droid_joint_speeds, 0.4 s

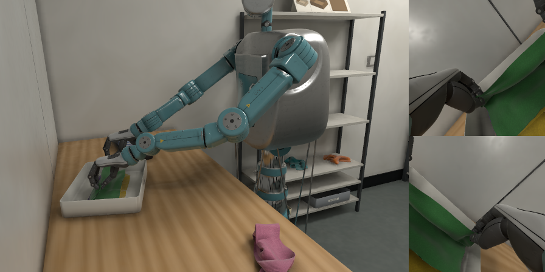R joints 58 8 -75 56 -7 -53 84, 668 -84 92, 38 -5 -92, 91 -13 38, 0, tips 15 41 123, 19 54 125, 4 52 124. L joints 48 10 -41 49 4 -26 34, 698 146 80, 38 -5 -92, -91 13 -39, 0, tips 16 -42 123, 23 -55 125, 5 -54 124. Torso joints 367. Base. Camera 585 1168 532, -23 -93 -29, -97 24 -2

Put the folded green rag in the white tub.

[-0.06, 0.05, -0.09, 0.13, 0.01, -0.09, 0.08, 1.00, 0.000, 0.000, 0.000, 0.000, 0.000, 0.000, 0.000, 0.000, 0.000, -0.10, 0.06, -0.01, 0.15, 0.04, -0.09, 0.00, 1.00, 0.000, 0.000, 0.000, 0.000, 0.000, 0.000, 0.000, 0.000, 0.000, -0.001, 0.000, 0.000, 0.000]
